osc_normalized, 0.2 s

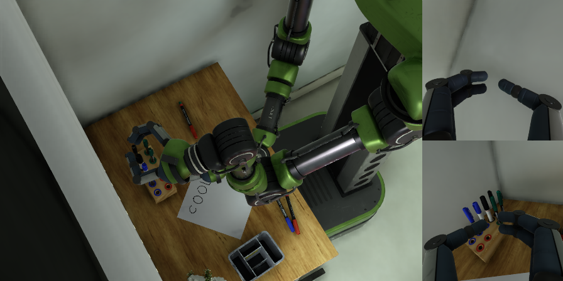R 531 -56 147, 73 -66 -19, -69 -70 -18, 16, tips 0 -17 129, 12 16 131, -12 16 131. L 660 70 708, 66 -70 -27, 64 71 -30, 17, tips 0 18 130, 12 -16 131, -12 -16 131. Base. Camera 680 572 1962, -14 -33 -93, -91 40 -1

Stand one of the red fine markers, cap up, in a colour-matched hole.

[-0.209, 0.227, -0.003, 0.292, 0.046, -0.078, 0.75, 0.000, 0.000, 0.000, 0.000, 0.000, 0.000, 0.000, 0.000, 0.000, -0.001, 0.002, 0.000, 0.000, 0.000, 0.000, 0.73, 0.000, 0.000, 0.000, 0.000, 0.000, 0.000, 0.000, 0.000, 0.000, 0.000, 0.000, 0.000]
